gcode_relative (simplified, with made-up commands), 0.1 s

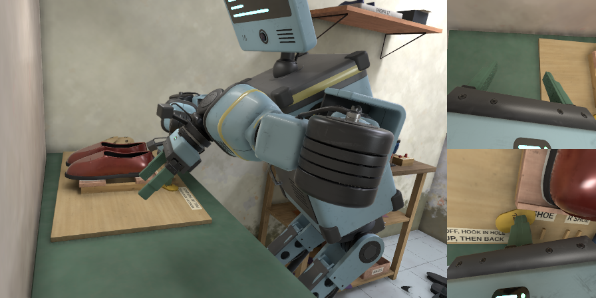R 423 -126 33, 15 -18 -97, 58 -78 23, 0. L 489 234 173, 67 2 -74, 3 -100 0, 87. Base. Camera 485 849 423, -23 -94 -26, -97 21 11

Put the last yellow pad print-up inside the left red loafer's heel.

T1 G91 G1 X-2.9 Y6.3 Z0.0 A-0.2 B-0.1 C-2.1 S0.4
